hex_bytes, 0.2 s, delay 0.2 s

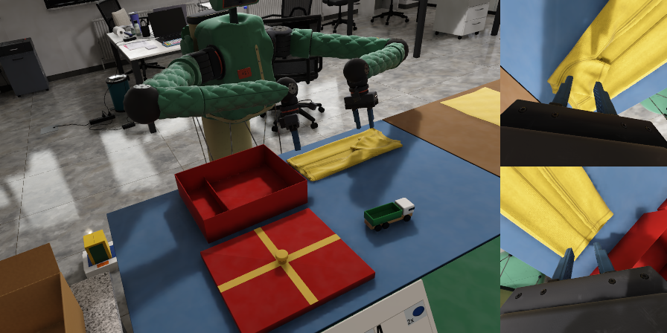R 105 679 1190, 13 93 -34, -11 -33 -94, 38. L 369 659 1267, 16 96 -21, -81 25 54, 40. Camera 761, -5 53 84, 99 10 0

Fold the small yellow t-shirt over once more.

7D37DE7D68607C797C9E58F77E27F87517A867D99E
